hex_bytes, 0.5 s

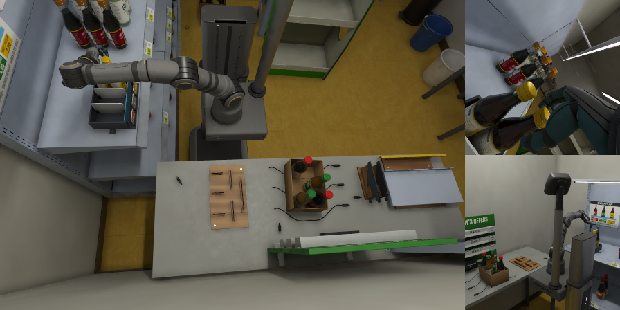R -396 780 636, 18 92 36, -16 -33 93, 55, tips 15 1 104, 18 68 105, 3 69 105. Base. Camera 1098, 9 93 35, 100 -9 0

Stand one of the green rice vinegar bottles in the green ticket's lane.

8008008008008008006B07F28758027FD7E57FD80C7AC804800800800
